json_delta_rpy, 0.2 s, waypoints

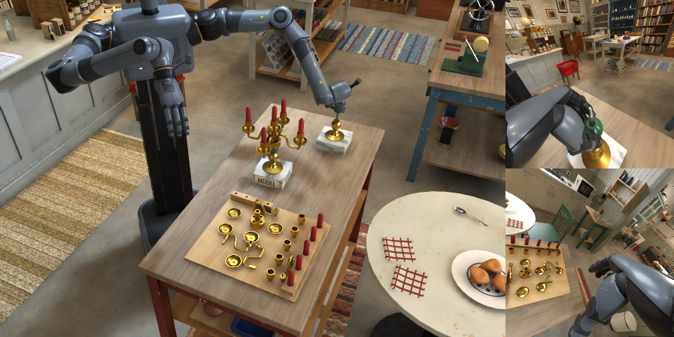R 606 -27 426, 0 0 -100, 100 0 0, 96, tips 17 -13 122, 29 106 123, 6 107 125, -18 107 121. L 371 681 199, -13 48 -86, 96 26 0, 31, tips 17 -19 124, 25 -67 124, 6 -67 124, -14 -43 57. Base. Camera 1800 -207 1205, -73 26 -63, 34 94 0

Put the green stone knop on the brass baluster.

{"right": {"position": {"x": 0.2, "y": 0.0, "z": -0.1}}, "left": {"position": {"x": 0.2, "y": 0.0, "z": -26.8}, "rotation": {"roll": 0.0, "pitch": -0.1, "yaw": -0.1}, "grip": 0.17, "thumb": {"thumb_x": 0.9, "thumb_y": -13.7, "thumb_z": -2.9}, "index": {"index_x": 0.1, "index_y": 4.1, "index_z": -1.3}, "middle": {"middle_x": 0.0, "middle_y": 8.2, "middle_z": -2.6}, "ring": {"ring_x": 0.1, "ring_y": -0.1, "ring_z": 0.0}}, "base": {"forward": -0.1, "left": 0.0, "turn_left": 0.0}}
